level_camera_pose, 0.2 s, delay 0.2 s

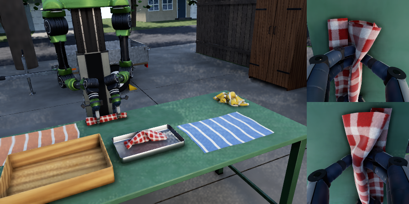R -384 655 1299, -1 100 1, -38 -2 92, 12, tips 0 -15 145, 12 14 146, -12 14 146. L -264 653 1352, -1 100 3, 38 3 -92, 6, tips 0 10 143, 12 -12 146, -12 -14 146. Base. Camera 673, -2 39 92, 100 5 0
R404664575499600501462498592012t500500500i500500500m500500500 L434663588499600503538503408006t500500500i500500500m500500500 B500500500

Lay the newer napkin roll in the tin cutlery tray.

R404662575499600501462498592000t500509496i500492497m500493498 L434662588499600502538502408000t500494498i500506498m500507498
